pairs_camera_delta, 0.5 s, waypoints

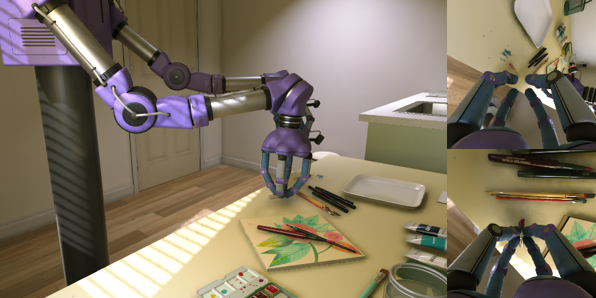R 162 116 916, -7 97 22, -35 19 -92, 10, tips 0 -14 178, 15 2 177, 2 15 178, -14 -2 177. L 262 -33 1151, 15 85 -51, 69 -46 -56, 29, tips 0 24 178, 24 0 178, 0 -24 179, -24 0 179. Camera 1117, 0 -97 -25

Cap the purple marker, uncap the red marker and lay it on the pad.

R: position x=+0 y=+12 z=+3 grip=-10 thumb thumb_x=+0 thumb_y=+2 thumb_z=-1 index index_x=-3 index_y=+0 index_z=-1 middle middle_x=+0 middle_y=-3 middle_z=-1 ring ring_x=+2 ring_y=+0 ring_z=-2 | L: position x=+0 y=+0 z=-1 grip=+1 thumb thumb_x=+0 thumb_y=+0 thumb_z=+0 index index_x=+0 index_y=+0 index_z=+0 middle middle_x=+0 middle_y=+0 middle_z=+0 ring ring_x=+0 ring_y=+0 ring_z=+0
